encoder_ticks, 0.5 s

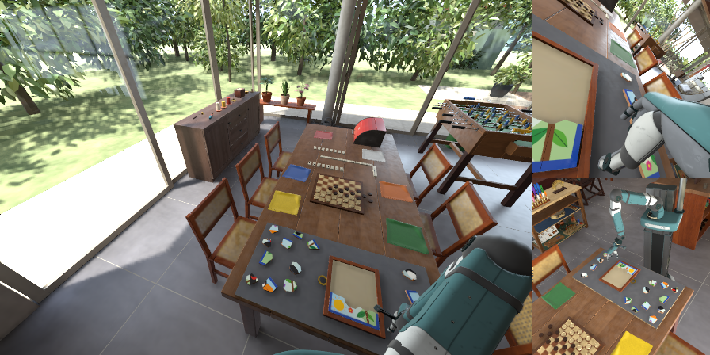R joints 48 60 127 -44 -1, 347 -295 831, -2 0 -100, 69 -73 -2, 50, tips 15 2 124, 15 91 126, 6 44 74. Torso joints 778. Base. Camera 26 183 1744, 79 9 -61, 11 -99 0
2591,2734,3498,1551,2032,50,15,2,124,15,91,126,6,44,74,778,0,0,2048

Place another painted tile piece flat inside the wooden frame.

2702,2799,3440,1430,2402,50,15,2,124,15,91,126,6,44,73,778,0,0,2048
